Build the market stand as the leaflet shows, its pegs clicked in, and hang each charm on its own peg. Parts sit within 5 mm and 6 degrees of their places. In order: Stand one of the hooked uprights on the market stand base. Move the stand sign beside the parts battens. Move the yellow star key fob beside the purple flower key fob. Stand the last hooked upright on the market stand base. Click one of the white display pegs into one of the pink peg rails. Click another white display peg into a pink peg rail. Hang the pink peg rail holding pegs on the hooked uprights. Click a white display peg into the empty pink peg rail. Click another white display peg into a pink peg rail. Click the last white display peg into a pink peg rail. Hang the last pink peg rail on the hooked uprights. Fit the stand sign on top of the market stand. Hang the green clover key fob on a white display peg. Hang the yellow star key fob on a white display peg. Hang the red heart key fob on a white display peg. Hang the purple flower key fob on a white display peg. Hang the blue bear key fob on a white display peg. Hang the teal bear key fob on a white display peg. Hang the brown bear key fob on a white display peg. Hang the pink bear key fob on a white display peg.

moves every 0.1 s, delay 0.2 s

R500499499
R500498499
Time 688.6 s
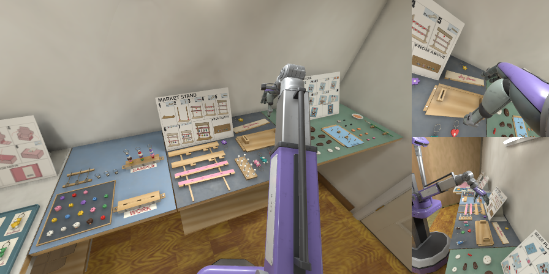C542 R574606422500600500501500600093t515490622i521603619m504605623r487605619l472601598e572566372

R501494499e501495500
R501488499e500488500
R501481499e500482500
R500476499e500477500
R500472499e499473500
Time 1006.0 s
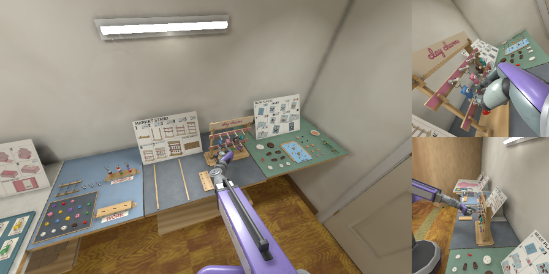C542 R522676419470521593595500531000t516538621i516560622m506536585r491531577l482532569e517659338

R497499509t500499500
R498499508r500500499
R499499505
R500500503
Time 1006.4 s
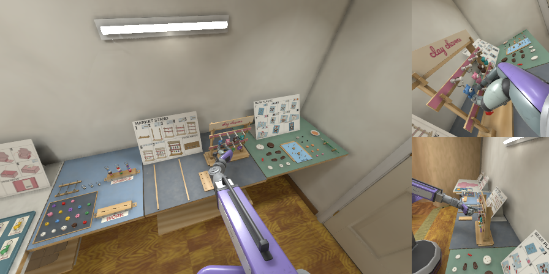C542 R521676422470521593595500531000t515534622i516562622m507536587r491531579l481532571e516659341

R500500502
R500500502
R499500502
R499501502
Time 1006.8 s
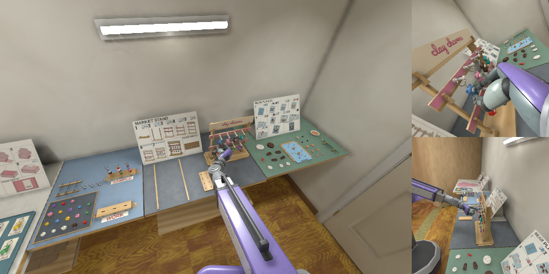C542 R521675424470521593595500531001t515534622i516562622m507536587r491531578l481532571e516659343

hold
R501500500
R501500500
hold
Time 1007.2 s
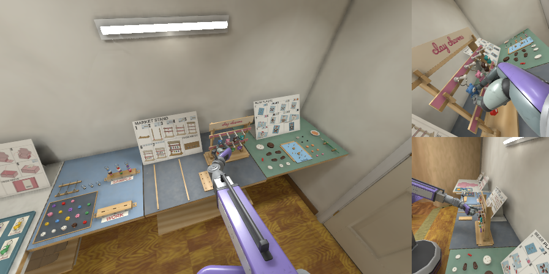C542 R520675426470521593595500531001t515534622i516562622m507536587r491531578l481532571e515659345

hold
hold
hold
R501500498
R501500497
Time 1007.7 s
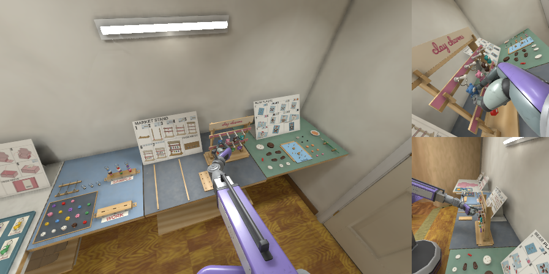C542 R520675426470521593595500531001t515534622i516562622m507536587r491531578l481532571e515659345

R502500496
hold
R502500497
R501500496
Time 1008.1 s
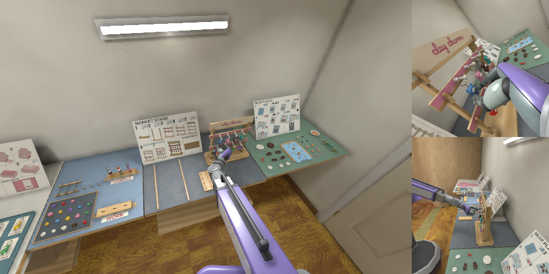C542 R521675425470521593595500531001t515534622i516562622m507536587r491531578l481532571e515659344

R502500495
R503500491
R506502487
R512510483
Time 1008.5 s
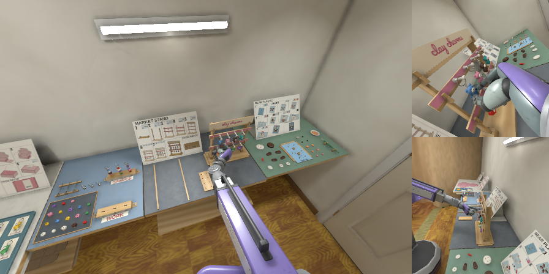C542 R521675424470521593595500531001t515534622i516562622m507536587r491531578l481532571e516659343

R518520484
R523532491
R524539500
R522541509
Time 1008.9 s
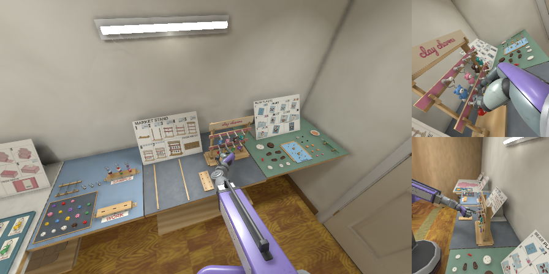C542 R526680418470521593595500531001t515534622i516562622m507536587r491531578l481532571e519662338

R518536513
R512526513
R506515509
R503507504
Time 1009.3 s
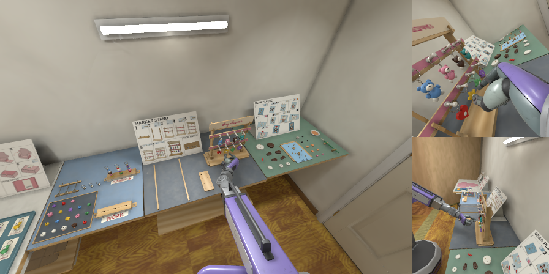C542 R533695422470520593595500531001t515534622i516562622m507536587r491531578l481532571e525674341

hold
hold
hold
hold
hold
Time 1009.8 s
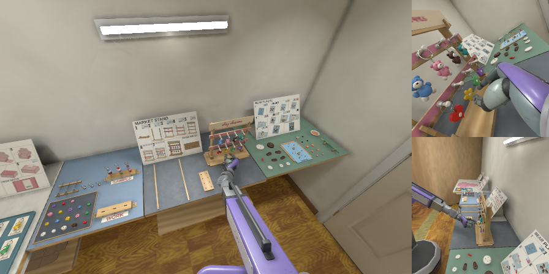C542 R534698424470521593595500531001t515534622i516562622m507536587r491531578l481532571e526678344

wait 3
R500500501500499500500
R499499503
R498498506500497501500
R497498507500497501500
R498499507500497501500
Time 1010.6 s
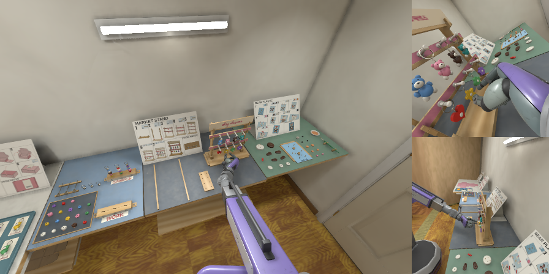C542 R534697425469521593595500532001t515534622i516562622m507536587r491531578l481532571e526678345

R498499505
R499499503
R499500502
R500500502
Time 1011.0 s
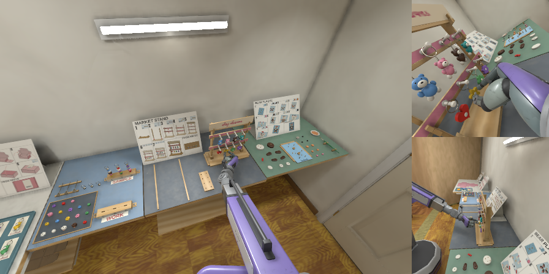C542 R532697428466521592594501535001t515534622i516562622m507536587r491531578l481532571e527677347

R500500502
R500500502
R500500502
R500500501
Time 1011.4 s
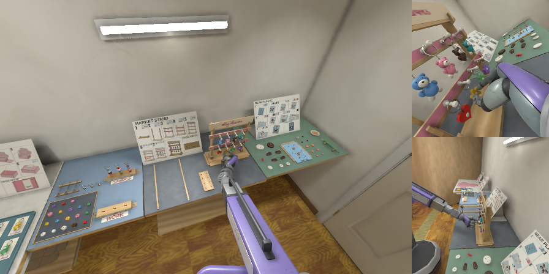C542 R532697429466521592594501535001t515534622i516562622m507536587r491531578l481532571e527677348

hold
hold
hold
R501500500
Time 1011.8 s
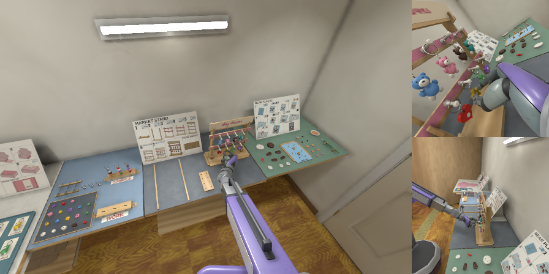C542 R532697430466521592594501535001t515534622i516562622m507536587r491531578l481532571e526677349

hold
hold
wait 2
R501500498
R501500497
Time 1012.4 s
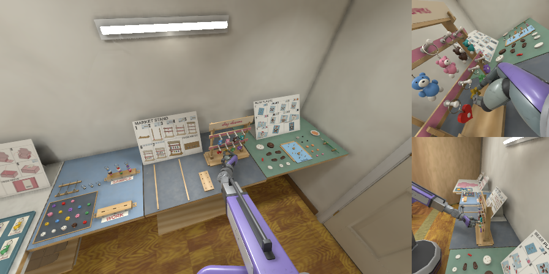C542 R532697430466521592594501535001t515534622i516562622m507536587r491531578l481532571e526677349

R501500496
hold
R502500497
R502500496
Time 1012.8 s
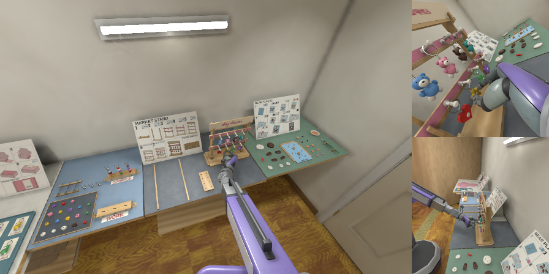C542 R532697429466521592594501535001t515534622i516562622m507536587r491531578l481532571e526677349

R502500495
R502500493
R505501490
R513502488
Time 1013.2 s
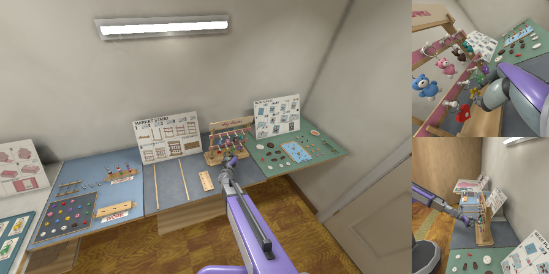C542 R532697428466521592594501535001t515534622i516562622m507536587r491531578l481532571e527677347

R521503488500502500500
R527503495500503499500
R527504502500503499500
R522503507
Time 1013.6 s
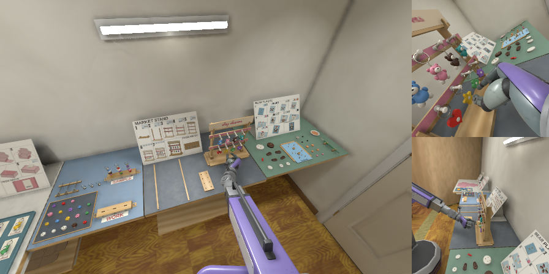C542 R538697424467521592594501533001t515534622i516562622m507536587r491531578l481532571e530677344

R515503507500502500500
R508501504
hold
hold
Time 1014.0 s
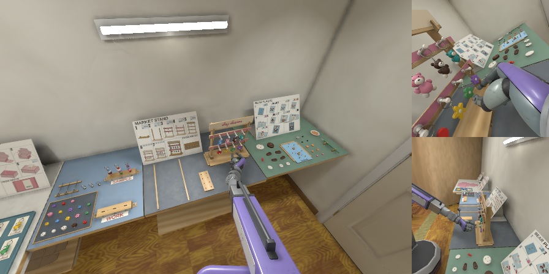C542 R545699427470521593595500531001t515534622i516562622m507536587r491531578l481532571e535678346

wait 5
R501500500
R500500501
R500500503501499500500
R498500505501498500500
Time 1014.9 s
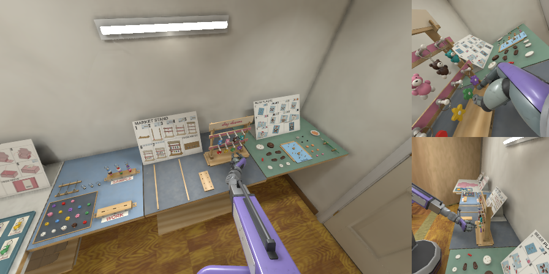C542 R546699427470521593595500531001t515534622i516562622m507536587r491531578l481532571e536678347

R498500508500497501500
R498500508500497501500
R499500507
R499500505500498500500
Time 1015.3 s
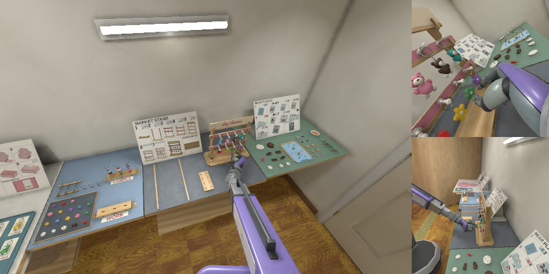C542 R545698430467521592594501533001t515534622i516562622m507536587r491531578l481532571e536678350

R499500504500499500500
R499500502
R499500502
hold
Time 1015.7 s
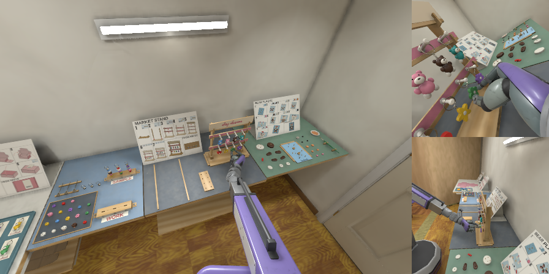C542 R544698432465521592594501535001t515534622i516562622m507536587r491531578l481532571e537679351

R500500502
hold
R500500502
hold
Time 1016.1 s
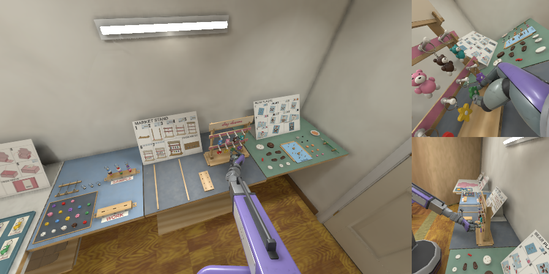C542 R544698433466520592594501535001t515534622i516562622m507536587r491531578l481532571e536679352

hold
hold
hold
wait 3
R501500498
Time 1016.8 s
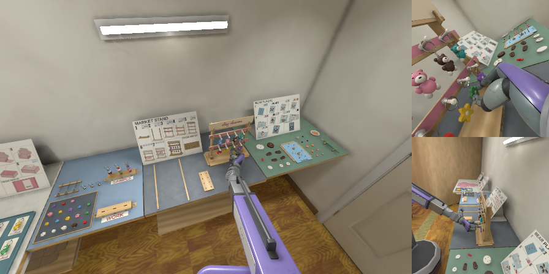C542 R543698433466521592594501535001t515534622i516562622m507536587r491531578l481532571e536679353

R501500497
R502500496
R502500496
R502500496
R501500495
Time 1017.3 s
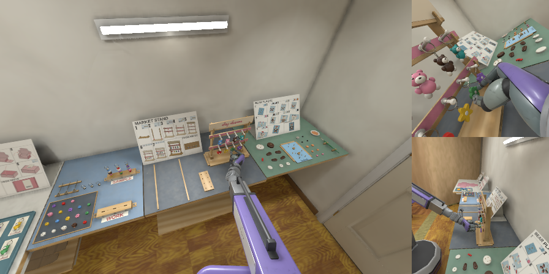C542 R544698433466520592594501535001t515534622i516562622m507536587r491531578l481532571e536679352

R503500491
R506498487
R512490483500501500500
R518480482499502500500
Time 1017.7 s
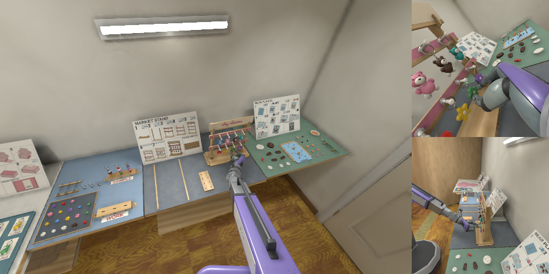C542 R544698430466521592594501535001t515534622i516562622m507536587r491531578l481532571e537678350

R523468488499503500500
R525460498500503500500
R523459507
R519464511501502499500
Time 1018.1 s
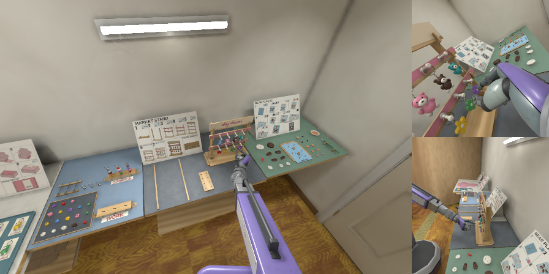C542 R551689425468522592595501532001t515534622i516562622m507536587r491531578l481532571e541671345

R512475511
R507484508
R504493504501500500500
hold
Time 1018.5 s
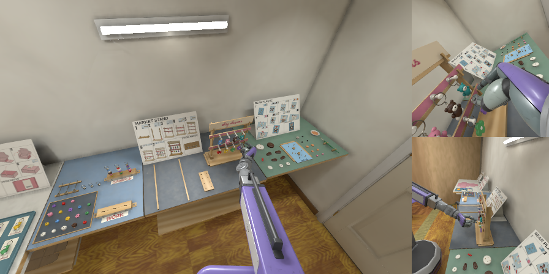C542 R558677429470522593595500531001t515534622i516562622m507536587r491531578l481532571e545660347

hold
R500500499
hold
hold
hold
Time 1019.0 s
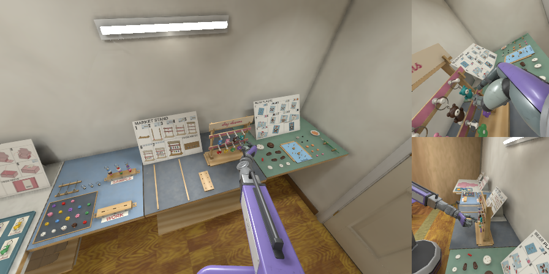C542 R558675430470521593595500531001t515534622i516562622m507536587r491531578l481532571e546659348

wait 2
R500500500
R499500502
R498500506
R497500508
R497500509
R497500508
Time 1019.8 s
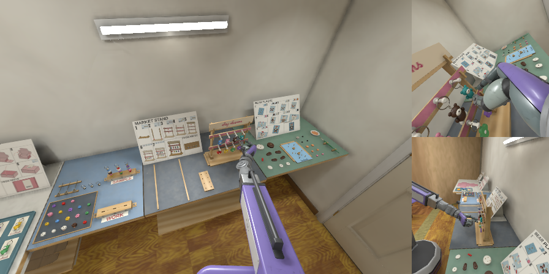C542 R558675432470521593595500531001t515534622i516562622m507536587r491531578l481532571e545659350

R499500506
R499500503
R500500502
R500500502
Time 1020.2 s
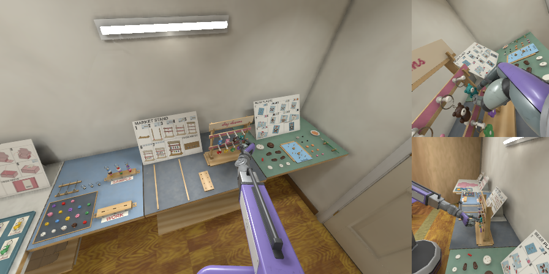C542 R556675435470521593595500531001t515534622i516562622m507536587r491531578l481532571e544659353

R500500502
R499500501
R499500501
R500500501
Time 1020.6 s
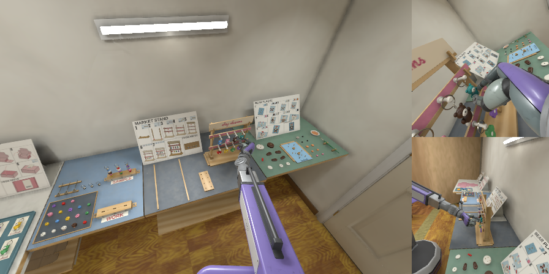C542 R556675436470521593595500531001t515534622i516562622m507536587r491531578l481532571e544659354

R500500501
hold
hold
R501500499
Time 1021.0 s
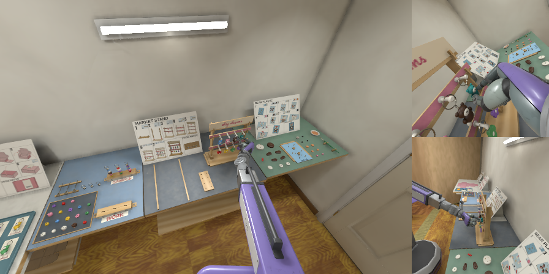C542 R556675437470521593595500531001t515534622i516562622m507536587r491531578l481532571e544659355

hold
hold
hold
R501500498
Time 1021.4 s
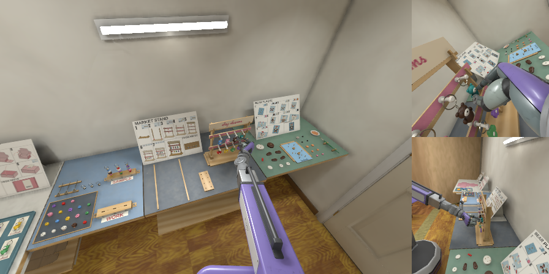C542 R556675437470521593595500531001t515534622i516562622m507536587r491531578l481532571e544659355

hold
R501500497
R502501496
R502501496
R502500496
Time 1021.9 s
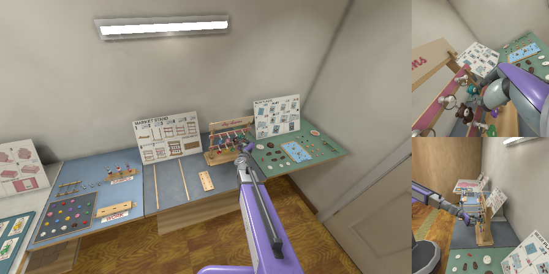C542 R556675437470521593595500531001t515534622i516562622m507536587r491531578l481532571e544659355

R502500495
R503500491
R504499487
R503493480501504499500
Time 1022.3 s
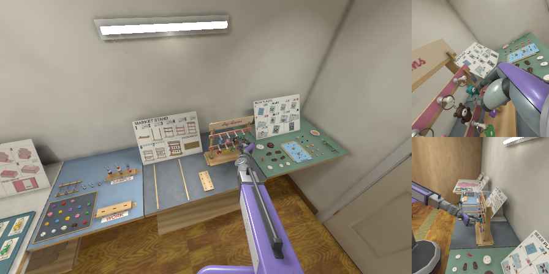C542 R556675435470521593595500531001t515534622i516562622m507536587r491531578l481532571e545659353

R500485474501508497500
R490473474498511495500
R482464479495512494500
R473459490491508495500
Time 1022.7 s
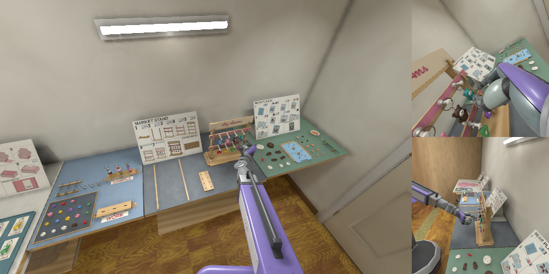C542 R557671427477521595597497524001t515534622i516562622m507536587r491531578l481532571e543657347

R468458500489503498500
R467461512489495501500
R470466519490490502500
R477475522494489502500
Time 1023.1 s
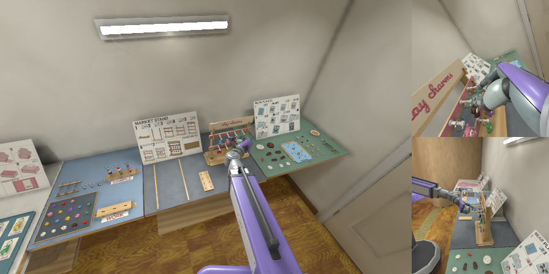C542 R547656425486534593599495516001t515534622i516562622m507536587r491531578l481532571e531641344

R483482521497490502500
R491492516499494502500
R496497511
R498500508
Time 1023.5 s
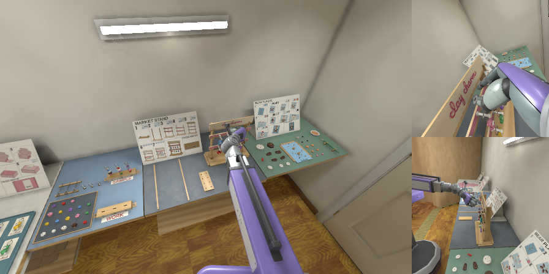C542 R537647433473541587596499529001t515533622i516562622m507536587r491531578l481532571e528628351

R499500507
R499500507
R499500506
R499500504
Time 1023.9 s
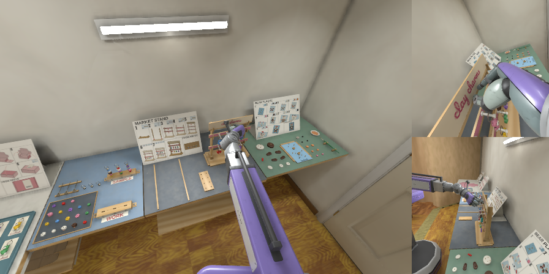C542 R536647436472541587595500530001t515534622i516562622m507536587r491531578l481532571e527628355

R499500502
R500500501
hold
hold
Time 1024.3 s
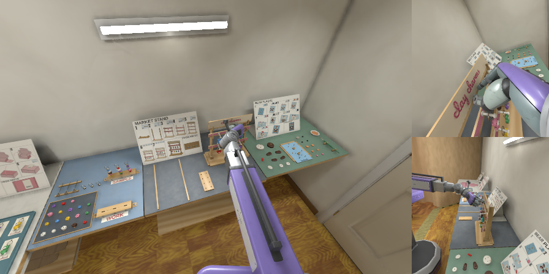C542 R536647438472540587595500530000t515534622i516562622m507536587r491531578l481532571e527628357

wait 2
Rt501499500
R501500498
R501500497
R502500495
